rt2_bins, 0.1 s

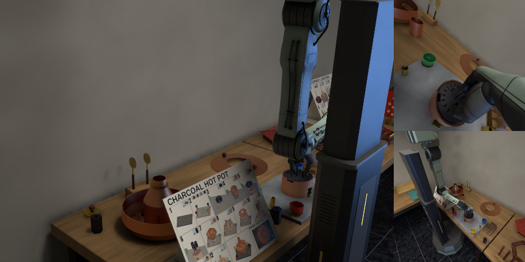R 196 -311 113, -8 -2 -100, 100 0 -8, 16, tips 20 33 149, 20 81 150, 8 54 76, -14 51 67. Base. Camera -568 1226 872, 62 -71 -34, -75 -66 2

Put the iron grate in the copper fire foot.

0 127 128 126 128 123 128 254 128 128 128 128 128 128 128 128 128 128 128 128 128 128 128
